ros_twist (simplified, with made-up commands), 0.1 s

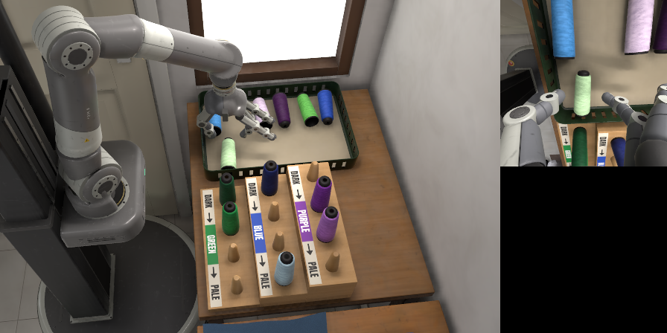R 408 174 99, 2 -2 -100, 100 -9 2, 67, tips 0 -46 176, 30 125 157, 0 44 178, -30 125 157. Base. Camera 360 -745 1243, 7 57 -82, 99 -11 1

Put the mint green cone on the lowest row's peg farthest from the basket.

twist: {linear: {x: -0.003, y: 0.007, z: -0.011}, angular: {x: 0.01, y: 0.02, z: 0.05}}
gripper: {position: 0.067}
thumb: {thumb_x: 0.000, thumb_y: 0.000, thumb_z: 0.000}
index: {index_x: 0.000, index_y: 0.000, index_z: 0.000}
middle: {middle_x: 0.000, middle_y: 0.000, middle_z: 0.000}
ring: {ring_x: 0.000, ring_y: 0.000, ring_z: 0.000}
cmd_vel: {linear: {x: 0.000, y: 0.000}, angular: {z: 0.00}}
